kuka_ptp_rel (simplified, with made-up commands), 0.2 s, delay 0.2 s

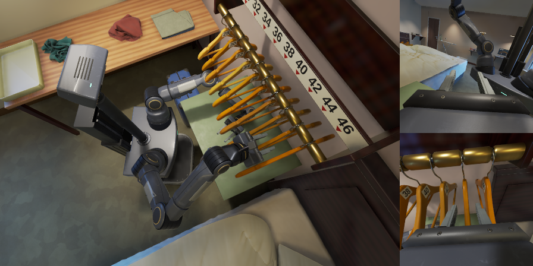R joints 35 39 102 73 102 -62 19, 602 -138 1295, 83 39 -40, 42 -91 0, 44. L joints 16 78 40 58 21 103 76, 466 -3 931, -71 -70 5, -69 71 14, 50. Torso joints 450. Base. Camera 391 -331 1966, -5 32 -95, 100 3 -4

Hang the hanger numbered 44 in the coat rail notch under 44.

R: PTP_REL {A1 7.05, A2 -0.57, A3 7.77, A4 3.23, A5 1.81, A6 -2.44, A7 0.43}
L: PTP_REL {A1 0.00, A2 0.02, A3 0.00, A4 -0.05, A5 0.00, A6 0.04, A7 0.01}
